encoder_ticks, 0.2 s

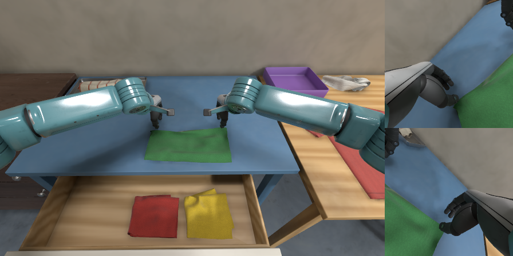R joints 85 26 -85 87 40 -68 66, 637 -102 825, 4 0 -100, 100 4 4, 24, tips 15 27 124, 21 67 125, 4 66 125. L joints 85 30 -85 89 40 -68 68, 636 124 824, 4 0 -100, -100 0 -4, 25, tips 15 -27 124, 21 -66 125, 4 -66 125. Torso joints 218. Base. Head 0 47. Camera 186 0 1271, 68 0 -73, 0 -100 0
3017,2349,1086,3041,2501,1270,2801,24,15,27,124,21,67,125,4,66,125,3018,2385,1081,3063,2503,1270,2817,25,15,-27,124,21,-66,125,4,-66,125,218,0,0,2048,2049,2584

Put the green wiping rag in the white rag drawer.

3030,2351,1096,3045,2516,1257,2790,24,15,28,124,21,67,125,4,66,125,3031,2387,1091,3068,2519,1258,2806,24,15,-26,124,21,-67,125,4,-66,125,218,0,0,2048,2049,2584
